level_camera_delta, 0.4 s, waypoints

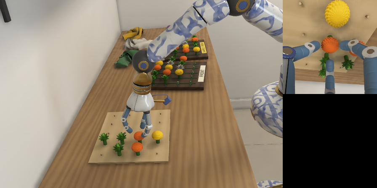R -77 596 903, -18 98 -2, -43 -9 -90, 42, tips 0 -29 146, 26 14 146, -25 14 147. Base. Camera 663, -5 45 89, 99 11 0

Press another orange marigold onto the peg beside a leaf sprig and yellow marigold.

R500518500500500500501t500500500i500500500m500500500 B500500500
